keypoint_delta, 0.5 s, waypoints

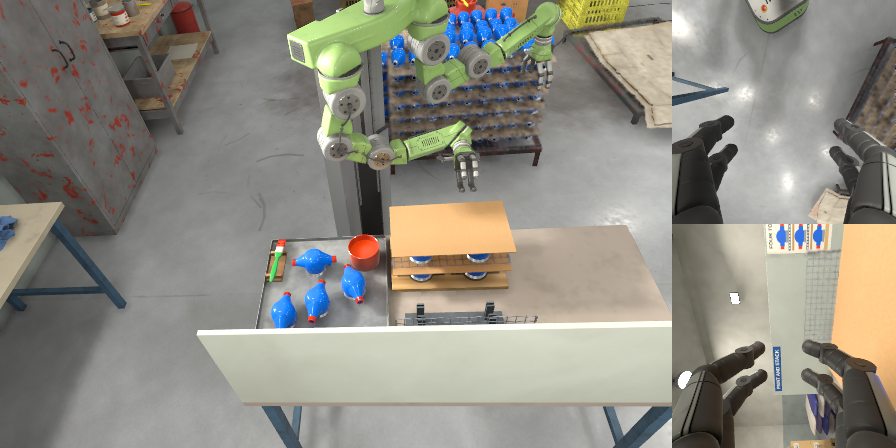R 304 1051 1118, -5 2 -100, 0 100 2, 40, tips 18 -28 147, 18 28 146, -18 28 146, -18 -28 147. L 673 1053 1691, 0 100 -1, -21 1 98, 111, tips 18 64 147, 18 -64 146, -18 -64 147, -18 64 147. Base. Camera 1396, -9 73 68, 99 12 0

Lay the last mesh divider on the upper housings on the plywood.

R499499502500496499500505499t500500500i500500500m500500500r500500500 L499500502498499504500499495t500500500i500500500m500500500r500500500 B565491501
